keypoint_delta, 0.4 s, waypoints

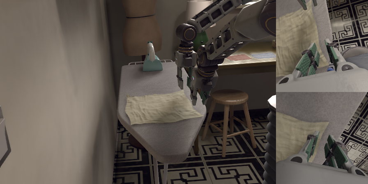R 181 479 1375, -4 100 0, 99 4 13, 29. L 208 475 1183, -10 87 49, 99 4 12, 29. Camera 1415, -2 34 94, 100 7 0

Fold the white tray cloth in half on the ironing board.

R495521501 L491521499
